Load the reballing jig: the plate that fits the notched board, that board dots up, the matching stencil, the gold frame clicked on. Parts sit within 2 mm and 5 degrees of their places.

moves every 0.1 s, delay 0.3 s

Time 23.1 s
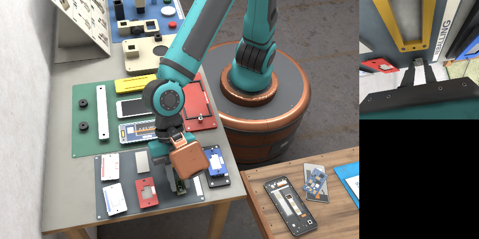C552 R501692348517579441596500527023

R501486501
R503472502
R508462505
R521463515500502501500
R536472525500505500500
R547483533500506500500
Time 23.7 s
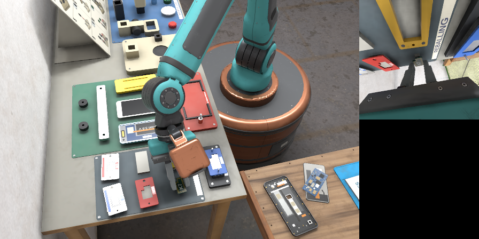C552 R501688348517579441596500527023

R551490536500507500500
R546495532500506500500
R538499528500506500500
R528506520
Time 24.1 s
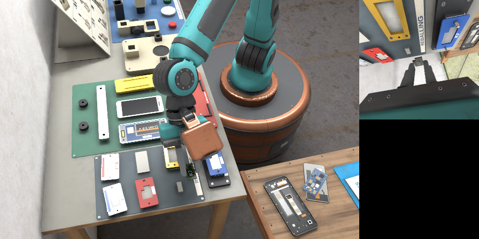C552 R511680355514579441597500523023

R518512513
R511515507
R505514504
R502509502
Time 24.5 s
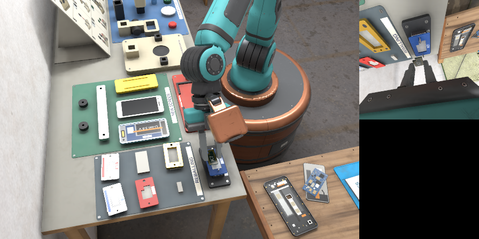C552 R522679362511579440598500518023

hold
hold
hold
hold
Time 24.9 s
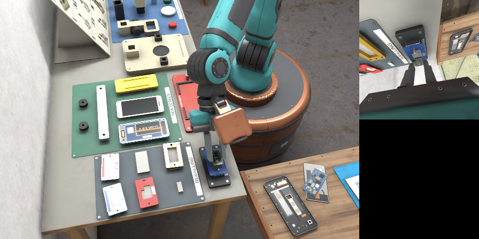C552 R524684364511579440599500517023

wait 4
R500501501502500502500
R499503501503500503500
R499506501505500505500
R499507501505500505500
